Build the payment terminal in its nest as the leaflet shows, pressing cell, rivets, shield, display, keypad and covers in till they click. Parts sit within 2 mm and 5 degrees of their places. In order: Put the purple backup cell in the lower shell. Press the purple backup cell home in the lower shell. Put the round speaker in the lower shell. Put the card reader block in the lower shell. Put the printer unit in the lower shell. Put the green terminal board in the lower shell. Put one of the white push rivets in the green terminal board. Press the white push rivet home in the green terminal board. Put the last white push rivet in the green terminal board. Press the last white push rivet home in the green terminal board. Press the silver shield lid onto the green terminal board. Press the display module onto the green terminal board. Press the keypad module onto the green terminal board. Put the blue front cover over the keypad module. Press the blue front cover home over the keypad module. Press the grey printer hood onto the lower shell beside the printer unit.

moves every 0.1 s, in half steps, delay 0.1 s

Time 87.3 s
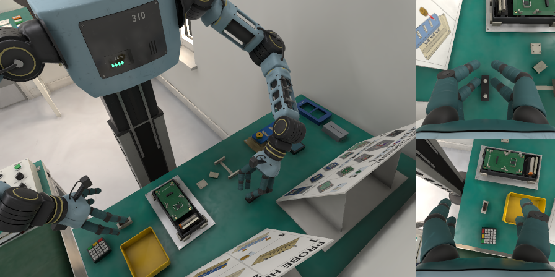C547 R422653328536584541574500433112t519434631i519566631m481566631r481434631e342564326 L522669351452580464440500580018t519517631i519483631m481483631r481517631e540602444

L499546502
L499540502
L499528502
hold
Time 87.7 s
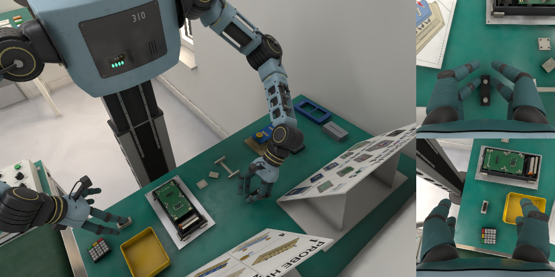C547 R422653328536584541574500433112t519434631i519566631m481566631r481434631e342564326 L522676351452580464440500580018t519517631i519483631m481483631r481517631e538605442

hold
hold
Lt500494500i500505500m500505500r500495500
hold
Lt500494500i500505500m500505500
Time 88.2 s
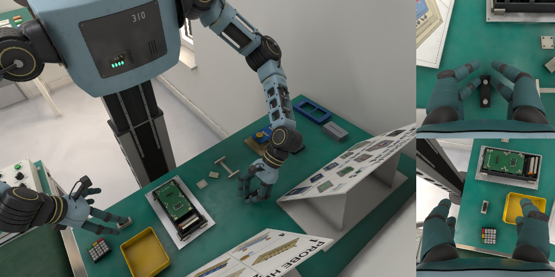C547 R422653328536584541574500433112t519434631i519566631m481566631r481434631e342564326 L522677351452580464440500580016t519516631i519484631m481484631r481516631e538606442

Lt500494500i500505500m500505500r500495500
Lt500494500i500505500m500505500r500495500
Lt500494500i500505500m500505500r500495500
Li500505500m500500499r500500499
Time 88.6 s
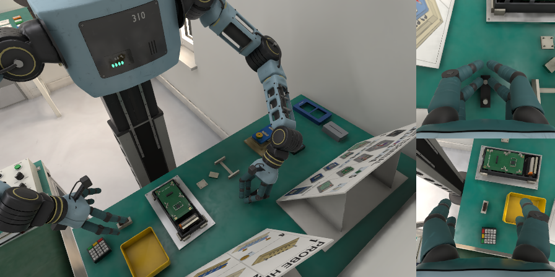C547 R422653328536584541574500433112t519434631i519566631m481566631r481434631e342564326 L522677351452580464440500580002t519508631i519490631m481489632r481511631e538606442

Lt500499500i500501500m500503499r500497499
L499490502t500496498i500505498m500508497r500492497
L499474502m500508498r500493498
L499454502t500495497i500508496m500510496r500490496
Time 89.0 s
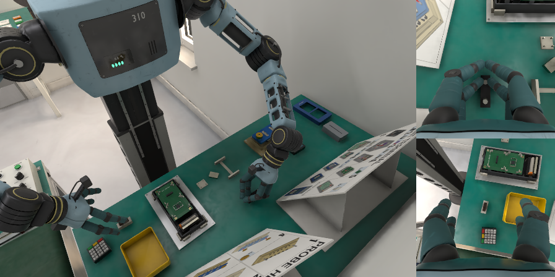C547 R422653328536584541574500433112t519434631i519566631m481566631r481434631e342564326 L522677351452580464440500580000t519505631i519492631m481489632r481510631e538606442

L501442503t500497499i500504498m500507498r500494498
L498444503
hold
Lm500506497
